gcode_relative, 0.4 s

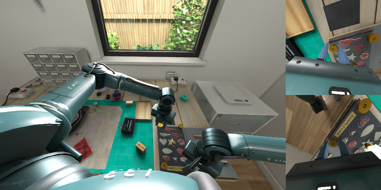R 313 -79 54, -1 -1 -100, 28 96 -1, 31. L 440 105 52, -1 2 -100, -9 -100 -2, 31. Base. Head 28 40. Camera 105 39 544, 68 36 -64, 46 -89 0

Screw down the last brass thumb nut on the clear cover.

T1 G91 G1 X0.5 Y0.2 Z0.2 A0.5 B0.6 C46.9 S31.2
T2 G91 G1 X-0.6 Y-0.4 Z-0.2 A0.1 B-0.9 C47.5 S31.1
